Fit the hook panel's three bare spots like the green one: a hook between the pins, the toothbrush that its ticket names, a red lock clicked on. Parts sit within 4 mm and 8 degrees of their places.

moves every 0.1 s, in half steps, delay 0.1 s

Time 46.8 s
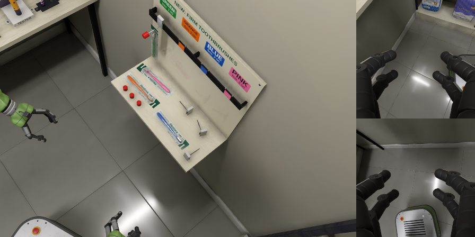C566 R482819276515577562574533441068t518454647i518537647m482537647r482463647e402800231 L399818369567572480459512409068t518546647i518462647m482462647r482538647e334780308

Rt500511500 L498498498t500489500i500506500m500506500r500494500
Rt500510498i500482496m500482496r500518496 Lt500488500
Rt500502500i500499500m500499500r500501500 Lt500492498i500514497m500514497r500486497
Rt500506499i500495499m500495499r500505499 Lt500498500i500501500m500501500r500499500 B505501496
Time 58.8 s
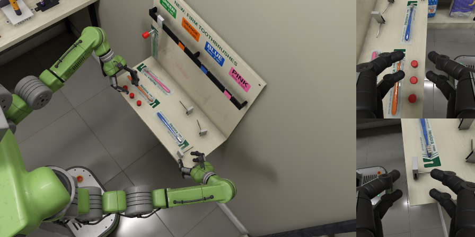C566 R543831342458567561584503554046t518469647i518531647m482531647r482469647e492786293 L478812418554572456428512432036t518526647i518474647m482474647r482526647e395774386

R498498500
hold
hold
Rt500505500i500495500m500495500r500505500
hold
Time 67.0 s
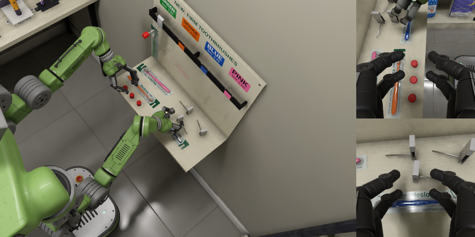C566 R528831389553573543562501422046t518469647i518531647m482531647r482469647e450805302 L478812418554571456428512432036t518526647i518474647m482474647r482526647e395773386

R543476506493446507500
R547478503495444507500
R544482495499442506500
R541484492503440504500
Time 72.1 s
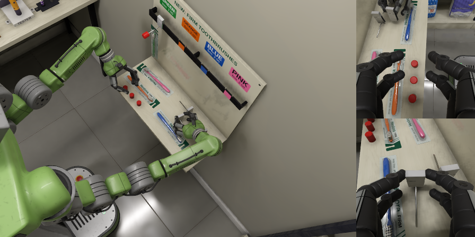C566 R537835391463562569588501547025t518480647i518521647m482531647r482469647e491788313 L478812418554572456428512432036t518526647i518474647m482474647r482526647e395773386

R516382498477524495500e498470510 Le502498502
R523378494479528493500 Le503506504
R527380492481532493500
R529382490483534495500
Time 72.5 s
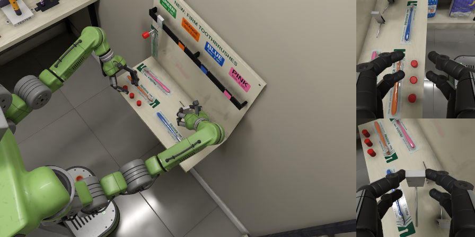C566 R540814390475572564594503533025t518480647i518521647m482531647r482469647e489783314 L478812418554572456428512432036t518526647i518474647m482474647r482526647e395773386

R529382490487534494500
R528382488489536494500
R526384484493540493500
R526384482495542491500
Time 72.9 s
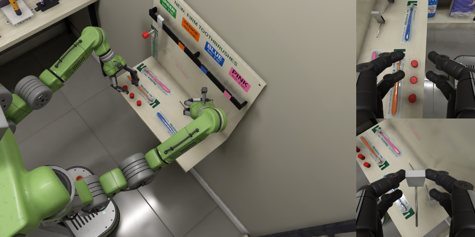C566 R548787388496580559600501506025t518480647i518521647m482531647r482469647e491772316 L478812418554572456428512432036t518526647i518474647m482474647r482526647e395774386

R527386480498546490500e502454512
R527388480503548491500e503458510
R525392478509552491500e502464510
R525394478513554490500e498470510
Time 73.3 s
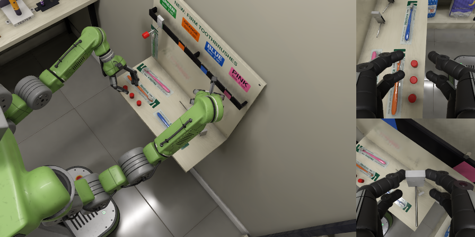C566 R555764384519581556596495474025t518480647i518521647m482531647r482469647e491762318 L478812418554572456428512432036t518526647i518474647m482474647r482526647e395774386

R525408480517556489500
R526422484521554491500
R526446496523548490500
R525470504521538493500
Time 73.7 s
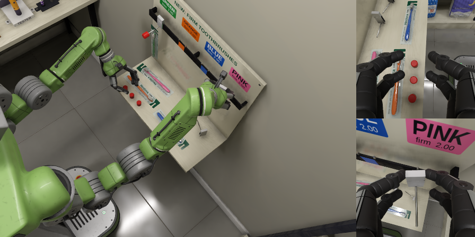C566 R561745380545572552579494439025t518480647i518521647m482531647r482469647e490757320 L478812418554572456428512432036t518526647i518474647m482474647r482526647e395774386

R524494513515526494500
R523504517510516497500
R514506512
R505502503
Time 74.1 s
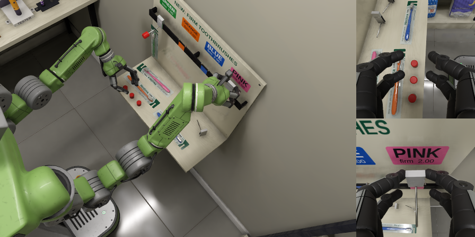C566 R567741382558565549564500424025t518480647i518521647m482531647r482469647e489759322 L478812418554572456428512432036t518526647i518474647m482474647r482526647e395774386

hold
hold
hold
hold
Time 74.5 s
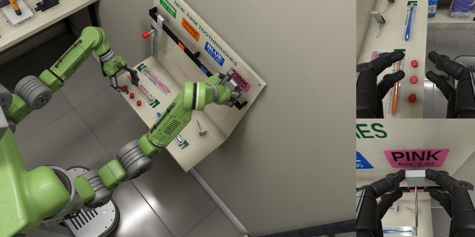C566 R568742383559565549564500423025t518480647i518521647m482531647r482469647e489759323 L478812418554572456428512432036t518526647i518474647m482474647r482526647e395774386

R497502494500502500500
R497504492498502502500
R497508492498502502500
R497512496
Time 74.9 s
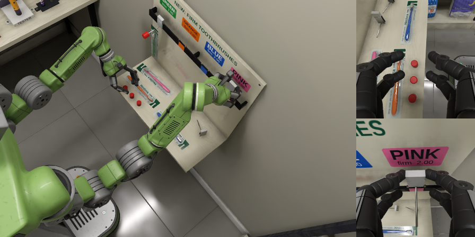C566 R568743382559565548563500422025t518480647i518521647m482531647r482469647e489760322 L478812418554572456428512432036t518526647i518474647m482474647r482526647e395774386

R498522498
R498526498
R498530498
R498530498
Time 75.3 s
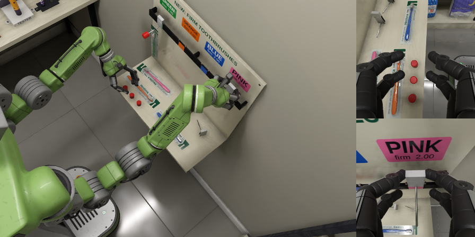C566 R568747382559566547563500422025t518480647i518521647m482531647r482469647e488762322 L478812418554572456428512432036t518526647i518474647m482474647r482526647e395774386

R498526498
R498518498
R498510498
hold
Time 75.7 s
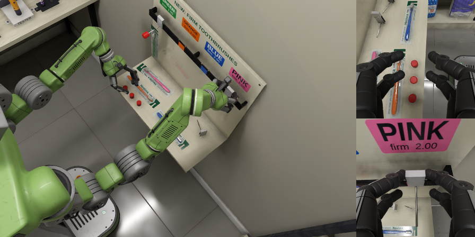C566 R568752382559565547563500422025t518480647i518521647m482531647r482469647e487766321 L478812418554572456428512432036t518526647i518474647m482474647r482526647e395774386

hold
Rt500490500i500508500m500497500r500503500
Rt500483499i500514500
Rt500478498i500514499
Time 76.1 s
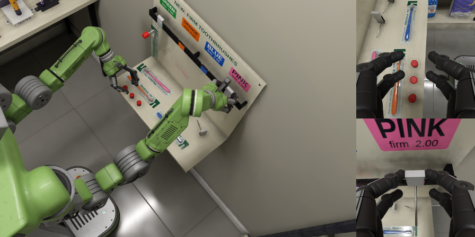C566 R568753382559565547563500422027t518478647i518521647m482531647r482469647e487767321 L478812418554572456428512432036t518526647i518474647m482474647r482526647e395774386

Rt500495500i500506500
Rt500506501i500498500
Rt500511501i500495500
hold
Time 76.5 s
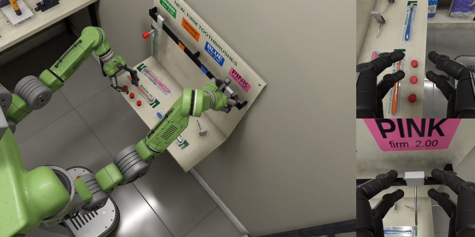C566 R568753382559566547563500422048t518467647i518531647m482528647r482472647e487767321 L478812418554572456428512432036t518526647i518474647m482474647r482526647e395774386

Ri500497500
hold
Rt500501500
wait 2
R501498494
R503498491
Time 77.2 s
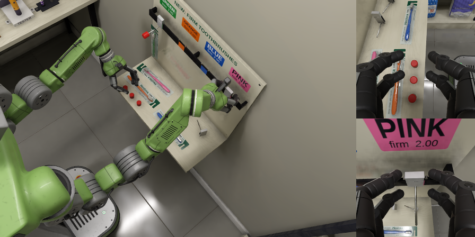C566 R568753382559566547563500422040t518472647i518528647m482528647r482472647e487767321 L478812418554572456428512432036t518526647i518474647m482474647r482526647e395774386

R503498491
R501498494
hold
hold
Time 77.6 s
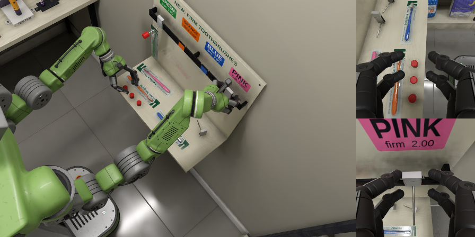C566 R569753381559566547563500422040t518472647i518528647m482528647r482472647e487767320 L478812418554572456428512432036t518526647i518474647m482474647r482526647e395774386

R494498503
R493498505
hold
hold
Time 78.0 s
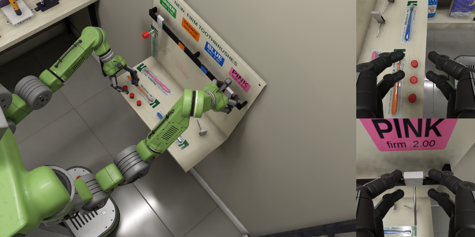C566 R568753382559566547563500422040t518472647i518528647m482528647r482472647e487767320 L478812418554572456428512432036t518526647i518474647m482474647r482526647e395774386

R498500498
hold
hold
hold
R482480487
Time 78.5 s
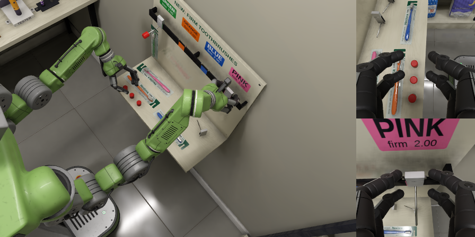C566 R568753382559566547563500422040t518472647i518528647m482528647r482472647e487767321 L478812418554572456428512432036t518526647i518474647m482474647r482526647e395774386

R461462472
R437454459e480496491
R423468457498502500500e470506486
R417520476
